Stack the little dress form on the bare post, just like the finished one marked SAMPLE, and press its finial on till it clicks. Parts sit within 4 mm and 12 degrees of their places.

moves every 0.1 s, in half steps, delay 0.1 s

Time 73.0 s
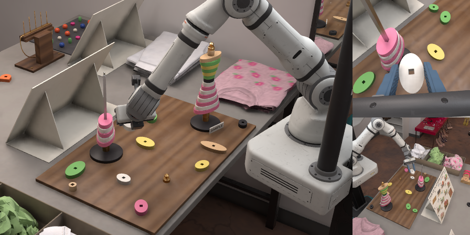C532 R474739630479571567596500529041e544627604

R478392517500524500500
R476390517500526500500
R476394519500526500500
R480402516502522500500
R483416514502518500500
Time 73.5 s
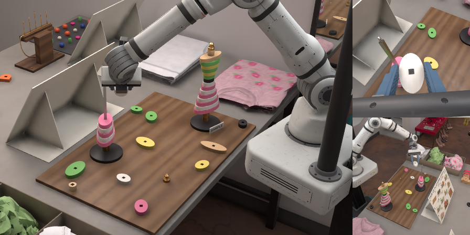C532 R467712634495571570600500508041e549622608

R489440509502514500500
R490464505500510500500
R494482503
hold
hold
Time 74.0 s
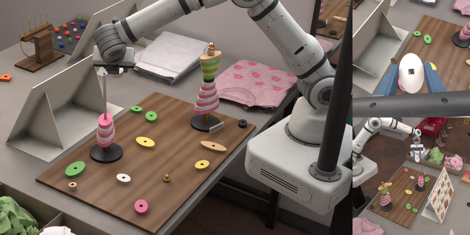C532 R465700635501571571600500499041e549622609

hold
R484504518
R468506536
R457510547
R458510543
